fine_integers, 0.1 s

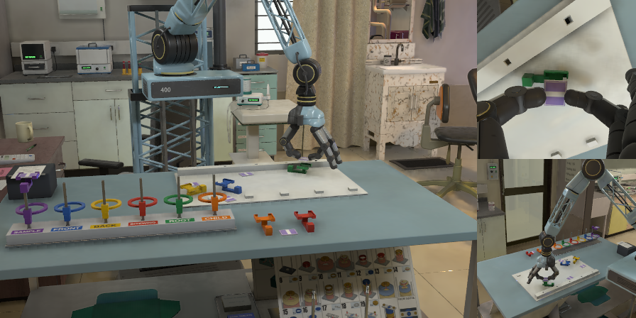R 537 332 56, 0 0 -100, 65 76 0, 23, tips 0 -26 158, 30 102 173, 0 20 160, -30 102 173. Base. Camera 2092 -330 524, -93 26 -27, 27 96 -1
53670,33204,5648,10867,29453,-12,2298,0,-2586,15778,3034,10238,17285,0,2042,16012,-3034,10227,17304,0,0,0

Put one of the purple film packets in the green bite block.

53653,33175,4977,10858,29510,59,809,0,-1930,15478,3034,9796,17555,0,1117,15550,-3034,9786,17474,0,0,0
